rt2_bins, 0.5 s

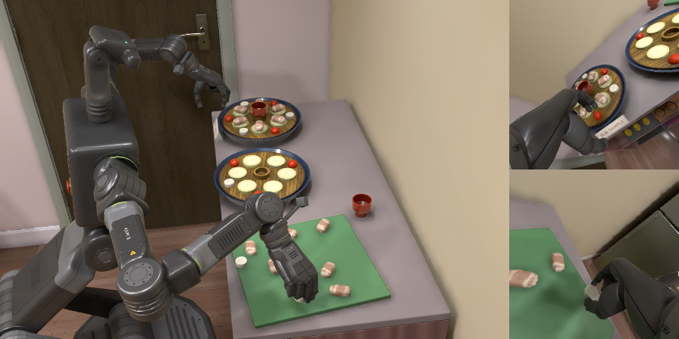R 389 -536 58, 0 0 -100, 38 -93 0, 14, tips 15 26 124, 15 67 125, 6 44 69, -10 41 62, -22 40 56. L 400 294 119, 0 0 -100, -97 26 0, 62, tips 15 -8 124, 24 -85 126, 6 -86 126, -10 -40 66, -22 -39 60. Base. Camera 54 -1394 1063, 22 78 -58, 95 -31 -5

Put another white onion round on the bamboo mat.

0 142 198 144 128 128 149 255 128 128 128 128 128 128 128 128 128 128 128 128 128 128 128 128 128 128 128 128 128 89 128 128 128 128 128 128 128 128 128 128 128 128 128 128 128 128 128 128
